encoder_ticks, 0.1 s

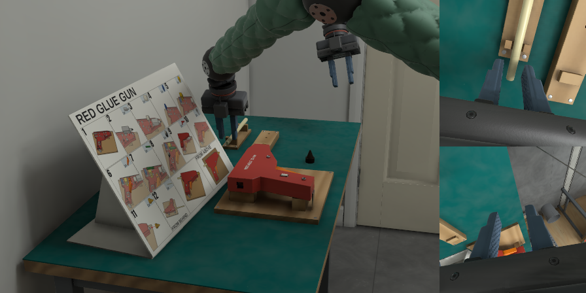R joints 80 81 -62 129 -52 86 -26, 509 -326 155, -15 53 -83, -96 13 26, 32. L joints 122 4 -131 84 -38 51 134, 806 -174 48, -3 -24 -97, -99 13 0, 24. Torso joints 451. Base. Camera 574 1326 594, 16 -92 -36, -99 -16 -3
2962,2968,1341,3515,1453,3022,1748,32,3440,2090,562,3008,1621,2632,3573,24,451,0,0,2048

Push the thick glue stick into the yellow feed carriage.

2962,2968,1341,3516,1453,3022,1748,32,3433,2088,557,3011,1616,2620,3574,24,451,0,0,2048
